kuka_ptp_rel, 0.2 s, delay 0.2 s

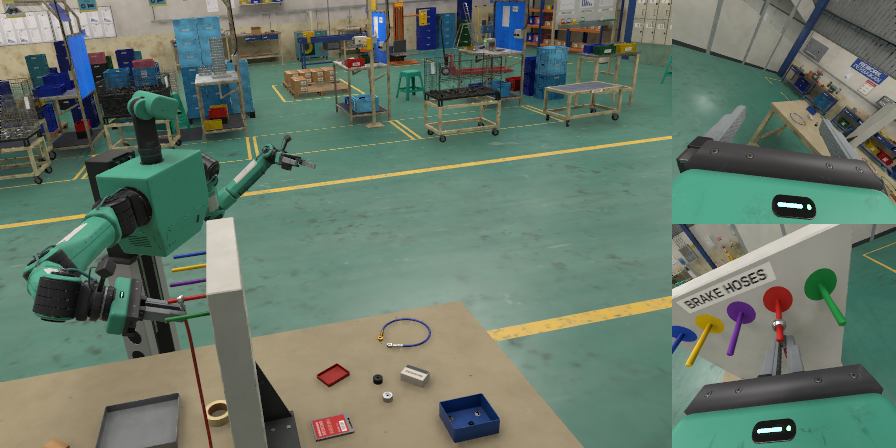R joints 96 73 -69 39 -48 81 -56, 632 -749 1270, 76 53 -39, 50 -85 -17, 9. L joints -28 34 72 117 -64 68 -24, 355 590 1141, 91 -40 -7, -35 -86 38, 110. Torso joints 663. Base. Camera 1229 -1490 1813, -31 87 -39, 95 31 -7

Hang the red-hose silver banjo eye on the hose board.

R: PTP_REL {A1 0.06, A2 -0.32, A3 0.02, A4 -0.05, A5 -0.15, A6 -0.19, A7 0.17}
R: GRIP(0.0)
